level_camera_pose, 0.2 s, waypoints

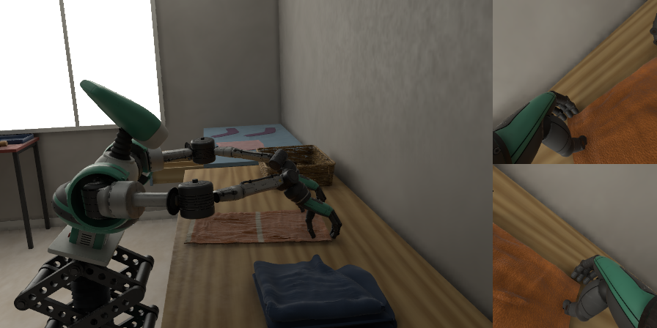R 222 591 1407, 6 100 -2, 100 -6 0, 45, tips 15 17 124, 21 77 125, 4 77 125, -12 78 121, -27 80 109. L 216 588 1648, 6 100 1, -100 6 0, 45, tips 15 -17 124, 21 -77 125, 4 -77 125, -13 -78 122, -27 -80 109. Base. Camera 1393, -1 24 97, 100 4 0
R556648602506600498600494500045t500500500i500500500m500500500r500500500l500500500 L554647662506600501400506500045t500500500i500500500m500500500r500500500l500500500 B500500500

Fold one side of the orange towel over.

R556649602506600498600494500046m500501500 L554648662506600501400506500045t500501500i500500499
